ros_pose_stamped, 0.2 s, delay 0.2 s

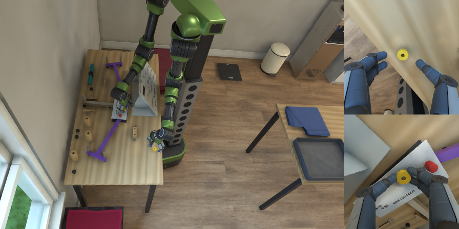R 333 42 865, 3 1 -100, 82 58 3, 19, tips 0 -16 143, 12 19 146, -12 21 146. L 198 382 855, -4 4 -100, 59 -81 -5, 58, tips 0 38 145, 12 -37 147, -12 -37 147. Base. Camera 579 1161 2446, -29 -51 -81, -94 31 15
right_pose: {position: {x: 0.3326, y: 0.0417, z: 0.8648}, orientation: {x: 0.461, y: 0.887, z: 0.009, w: 0.012}}
right_gripper: {position: 0.0188}
right_thumb: {thumb_x: 0.0000, thumb_y: -0.0163, thumb_z: 0.1434}
right_index: {index_x: 0.0115, index_y: 0.0185, index_z: 0.1457}
right_middle: {middle_x: -0.0115, middle_y: 0.0207, middle_z: 0.1458}
left_pose: {position: {x: 0.1978, y: 0.3822, z: 0.8545}, orientation: {x: -0.950, y: -0.310, z: 0.011, w: 0.025}}
left_gripper: {position: 0.0581}
left_thumb: {thumb_x: 0.0000, thumb_y: 0.0382, thumb_z: 0.1452}
left_index: {index_x: 0.0115, index_y: -0.0372, index_z: 0.1466}
left_middle: {middle_x: -0.0115, middle_y: -0.0369, middle_z: 0.1466}
base: {forward: 0.0000, left: 0.0000, turn_left: 0.000}

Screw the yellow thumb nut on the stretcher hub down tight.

right_pose: {position: {x: 0.3331, y: 0.0431, z: 0.8662}, orientation: {x: 0.834, y: 0.551, z: 0.006, w: 0.008}}
right_gripper: {position: 0.0043}
right_thumb: {thumb_x: 0.0000, thumb_y: 0.0114, thumb_z: 0.1278}
right_index: {index_x: 0.0115, index_y: -0.0053, index_z: 0.1348}
right_middle: {middle_x: -0.0115, middle_y: -0.0052, middle_z: 0.1348}
left_pose: {position: {x: 0.1978, y: 0.3820, z: 0.8547}, orientation: {x: -0.950, y: -0.310, z: 0.011, w: 0.026}}
left_gripper: {position: 0.0586}
left_thumb: {thumb_x: 0.0000, thumb_y: 0.0390, thumb_z: 0.1451}
left_index: {index_x: 0.0115, index_y: -0.0370, index_z: 0.1465}
left_middle: {middle_x: -0.0115, middle_y: -0.0372, middle_z: 0.1467}
base: {forward: 0.0001, left: 0.0001, turn_left: 0.000}
